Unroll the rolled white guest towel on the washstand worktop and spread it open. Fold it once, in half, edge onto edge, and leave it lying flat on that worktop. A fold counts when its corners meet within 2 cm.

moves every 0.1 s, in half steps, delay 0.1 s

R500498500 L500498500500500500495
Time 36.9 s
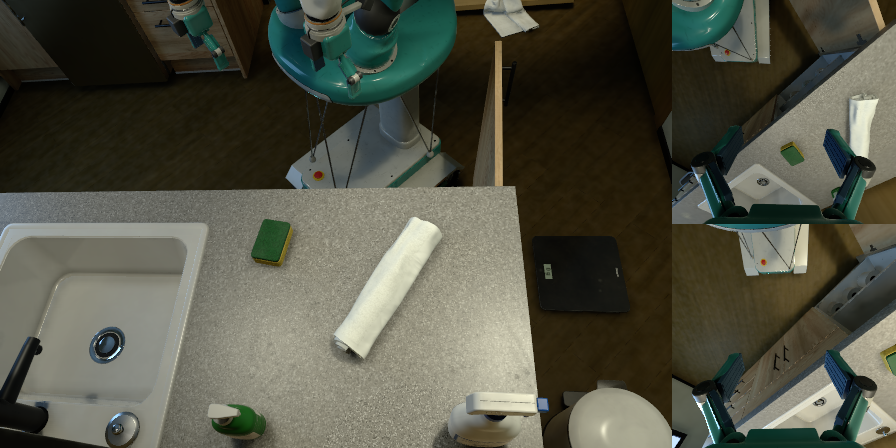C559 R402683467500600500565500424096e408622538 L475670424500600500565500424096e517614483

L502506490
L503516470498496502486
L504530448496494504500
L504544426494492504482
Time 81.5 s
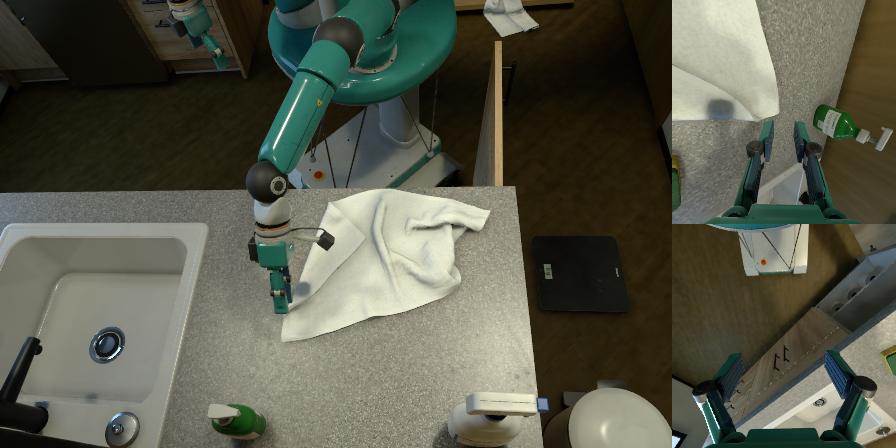C559 R401683467500600500565500424096e408622538 L445712332497579439500439421026e478653430

L557474534515472517503
L557478536515470517500
L557476534515470517500
L557476534516470515500
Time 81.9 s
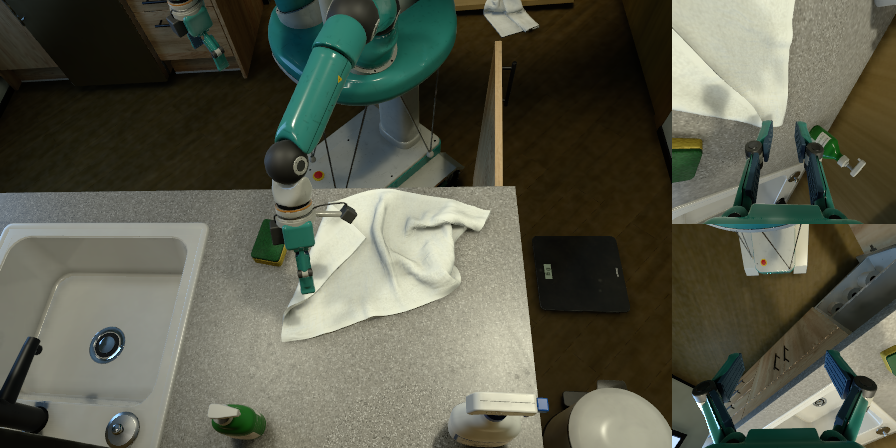C559 R402683467500600500565500424096e408622538 L457707339499585447525449418029e486644434

L557476534516472515500
L557476534515472517500
L557476534515470517500
L557478534516470515500
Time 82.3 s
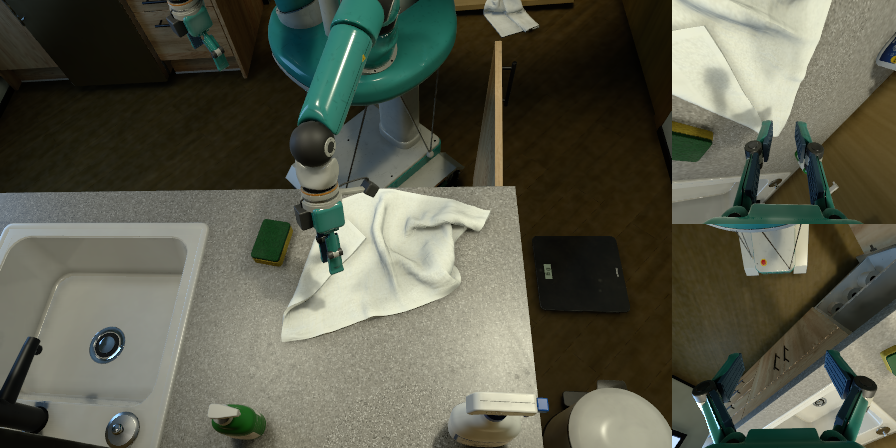C559 R402683467500600500565500424096e408622538 L469702346499590457549463421029e493638438

L555478534516470515500
L555480532514470514500
L557484530510468512500
L557486530510466510500
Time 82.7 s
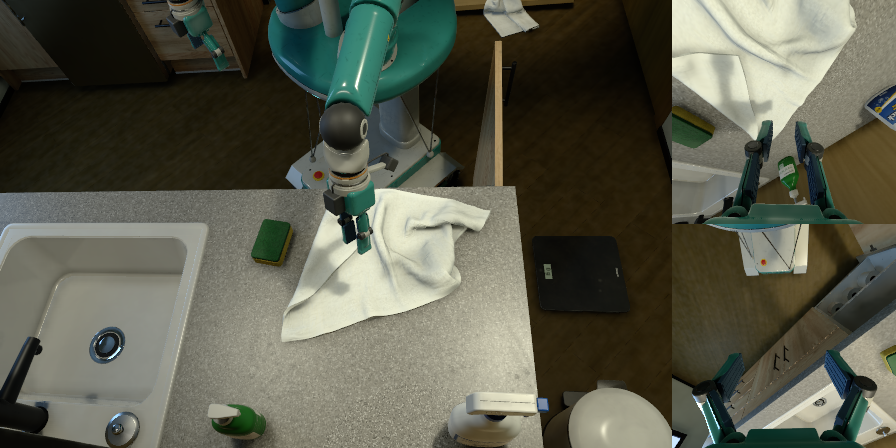C559 R402683467500600500565500424096e408622538 L482698353498594466569477432029e500634442

L557488530510466508500
L557490530508466508500
L555490530508466508500
L557488528508466508500
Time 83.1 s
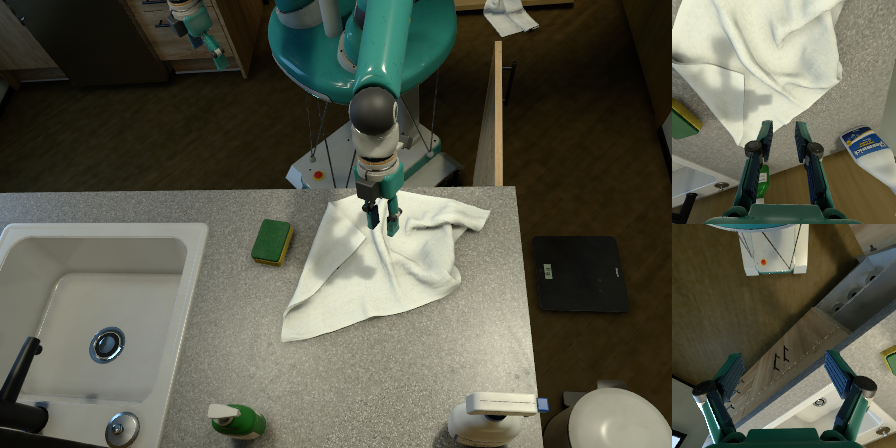C559 R402683467500600500565500424096e408622538 L494696360499596472586487451029e505630446

L557488528508466510500
L553488528508468510500
L549490526508470508500
L537492519506476504500
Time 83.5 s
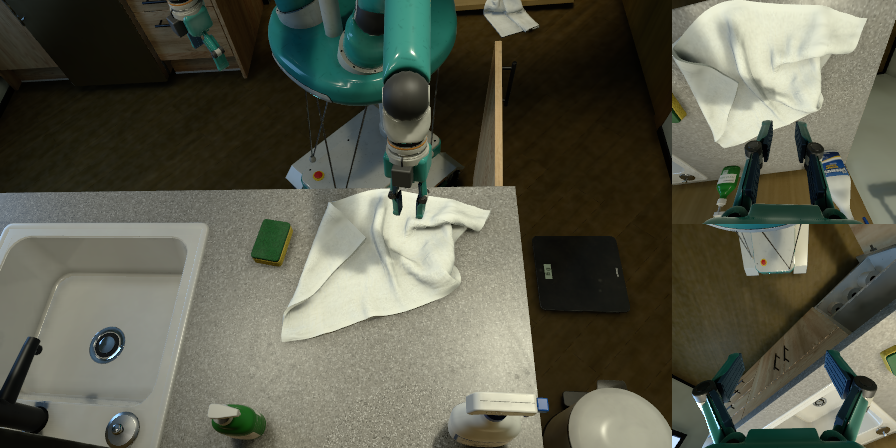C559 R402683467500600500565500424096e408622538 L506693366498597477596496474029e510628451

L524494513504486502500
L512496506502494502500
hold
hold
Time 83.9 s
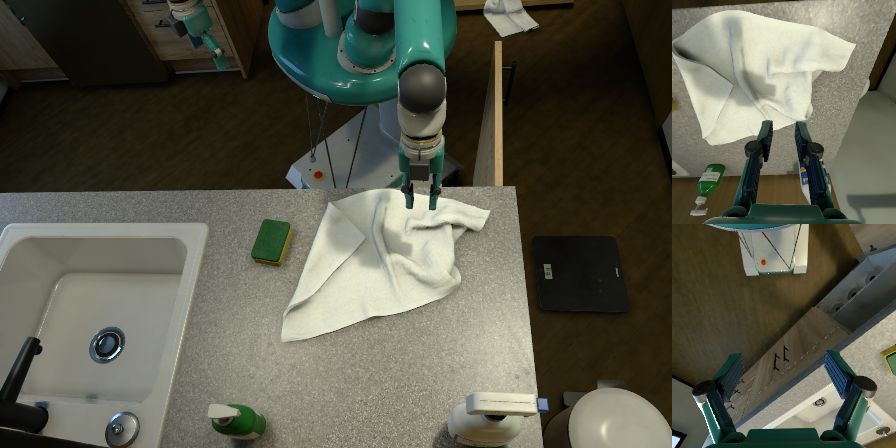C559 R402683467500600500565500424096e408622538 L511693368498598479599498484029e512627452

hold
L508512486498500500500
L519528473494502502503
L529546457492504504500
L536558445490504504500
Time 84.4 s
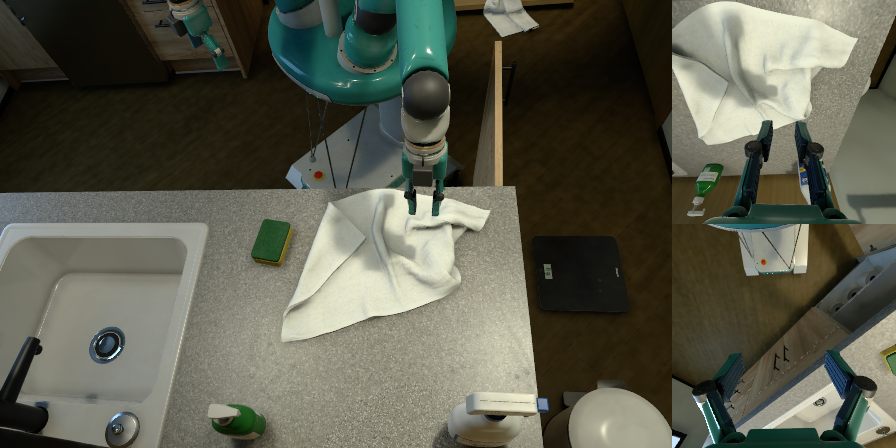C559 R401683467500600500565500424096e408622538 L512696365497597477599499483029e512629450

L538564441488504504500
L538562443488504504500
L532548453490504502500
L523534467492504502500
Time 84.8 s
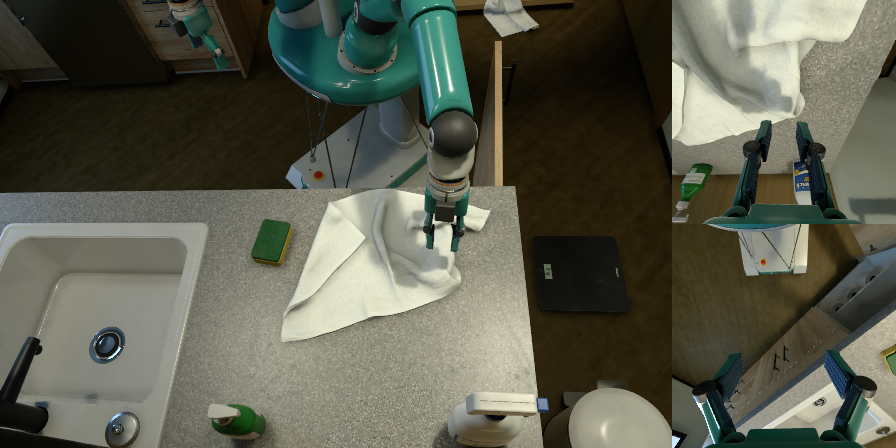C559 R402683467500600500565500424096e408622538 L520710353494595470598500480032e516639440

L511516482
L504502496
hold
hold
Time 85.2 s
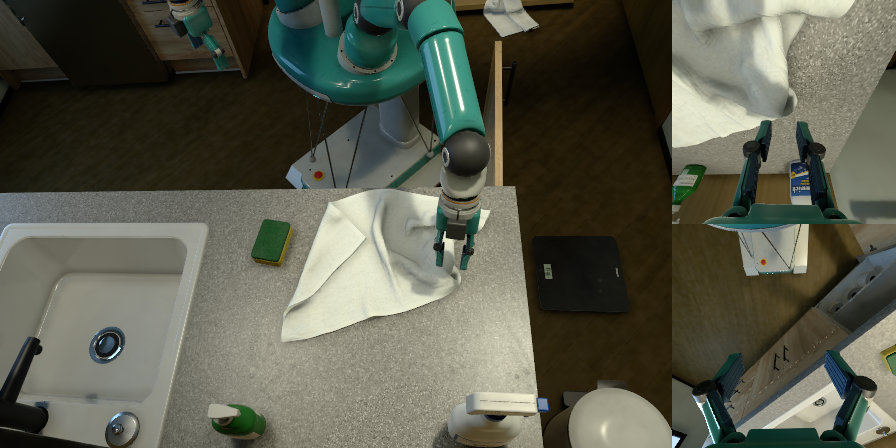C559 R402683467500600500565500424096e408622538 L523715348492594467598500478032e517644437

L500508504500498500500
L500518508502498498500
L500528512506498498500
L498534514508498498503
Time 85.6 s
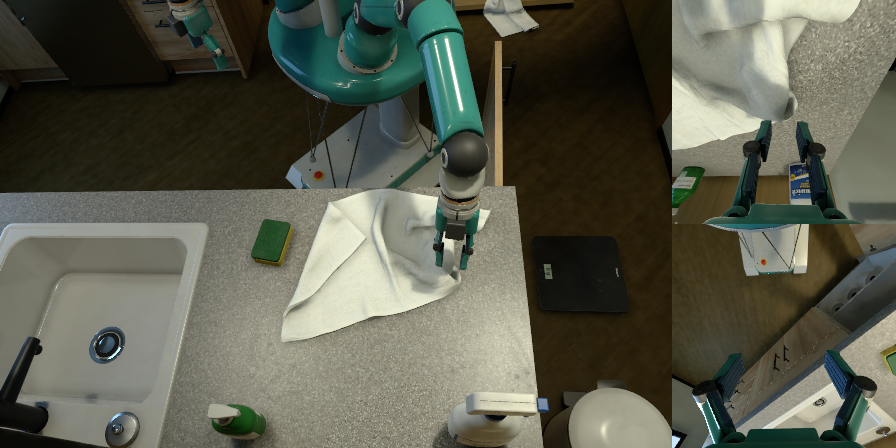C559 R402683467500600500565500424096e408622538 L523717349493594467598500479032e517643437

L497540516508496498503
L497538516506496498503
L500530514504498500500
L500520510504498500500
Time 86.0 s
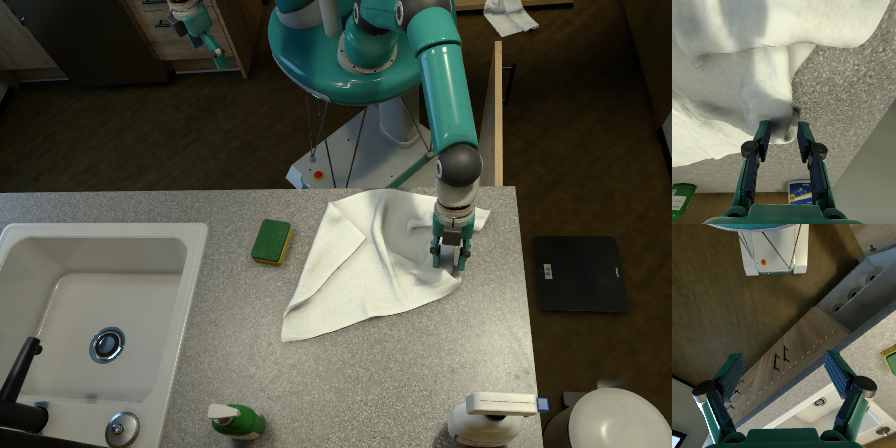C559 R402683467500600500565500424096e408622538 L523726352495596473598500481035e517645436

L500512506
hold
hold
L502504502502502500482
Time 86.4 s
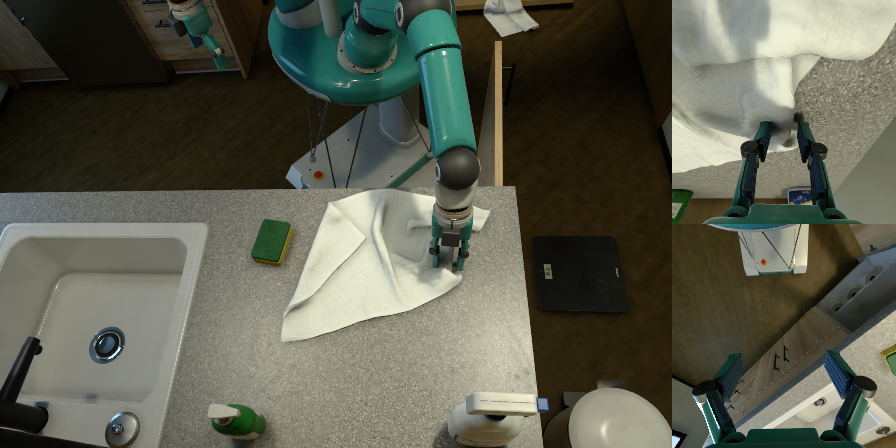C559 R401683467500600500565500424096e408622538 L522728353495596474598500482035e517646435

hold
hold
hold
hold
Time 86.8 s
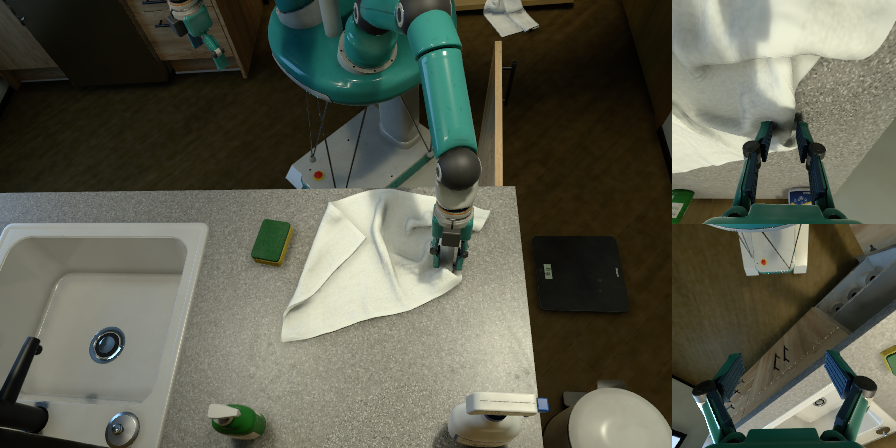C559 R401683467500600500565500424096e408622538 L522728353494596474598501482027e517646435

L502506500500500498497
hold
hold
hold
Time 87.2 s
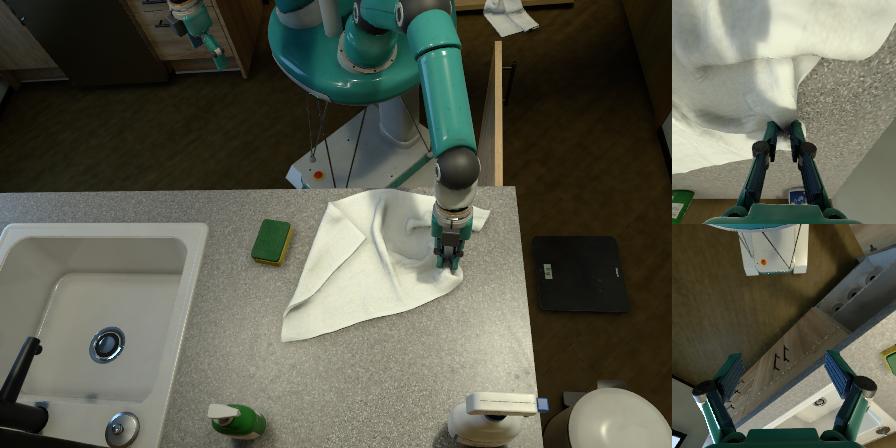C559 R401683467500600500565500424096e408622538 L522728354495596474598500482016e517646435

L502506500502500500492
L502506500500500500492
L504506500500500498494
hold
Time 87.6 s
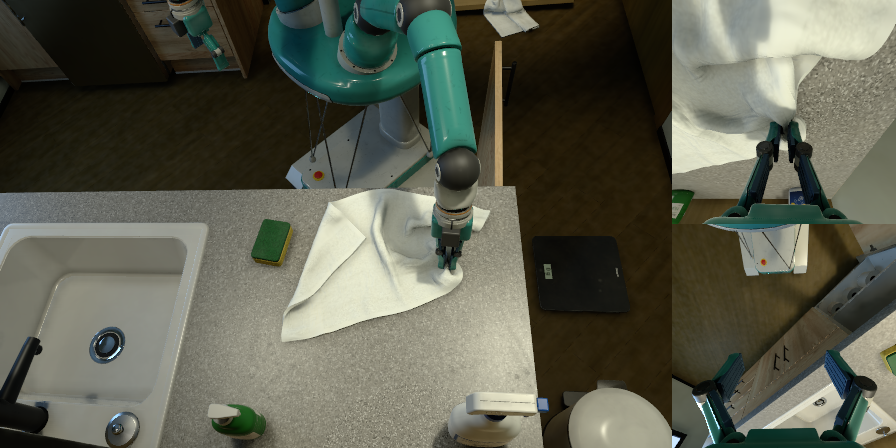C559 R401683467500600500565500424096e408622538 L522728353495596474598500482009e517646435

hold
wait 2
L502504504
L502506504
L502506504
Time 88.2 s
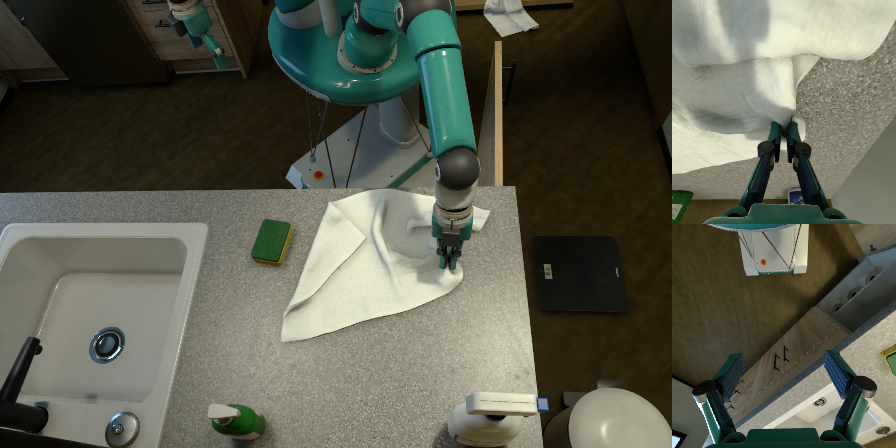C559 R402683467500600500565500424096e408622538 L523728354495596474598500482007e517646435

hold
hold
L504492500498500498500
L508476498494500496500
